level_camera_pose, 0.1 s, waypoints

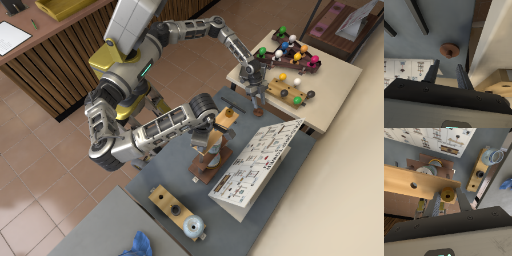R 21 654 310, 0 100 0, -24 0 -97, 39. L 348 938 673, 29 82 -50, 87 0 50, 41. Base. Camera 1729, -2 87 49, 100 2 0
R505664327500600500476500403039 L587734418529582450587500550041 B500500500

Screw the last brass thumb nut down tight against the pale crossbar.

R505664327500600500492500400024
